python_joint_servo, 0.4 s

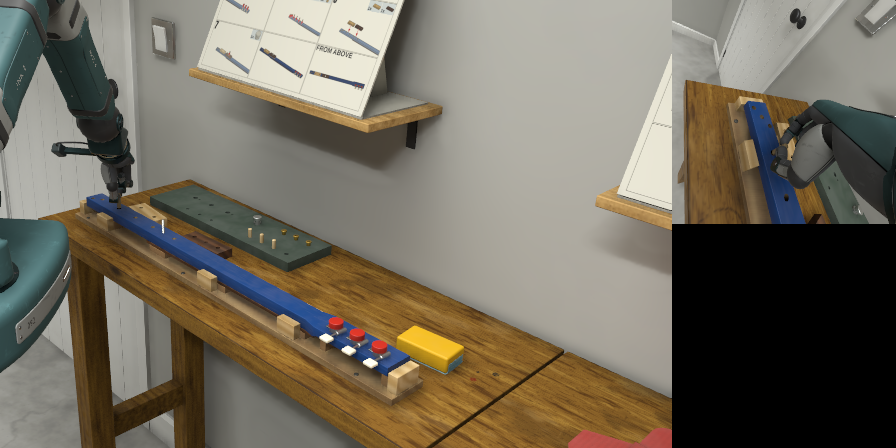R joints -86 47 96 -2 -1, 92 642 936, 1 5 -100, 6 100 5, 0, tips 18 36 106, 19 54 108, 7 45 63. Torso joints 709. Base. Camera 486 -856 1547, 3 92 -39, 100 -1 5
arm.servo_j([-1.499, 0.819, 1.667, -0.037, -0.014])
arm.gripper.move(0.000)
arm.move_thumb(0.018, 0.036, 0.106)
arm.move_index(0.019, 0.054, 0.108)
arm.move_middle(0.007, 0.045, 0.063)
torso.move(0.709)
base.move(0.000, 0.000, 0.000)

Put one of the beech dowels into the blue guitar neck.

arm.servo_j([-1.499, 0.828, 1.666, -0.045, -0.013])
arm.move_thumb(0.018, 0.039, 0.105)
arm.move_index(0.020, 0.050, 0.106)
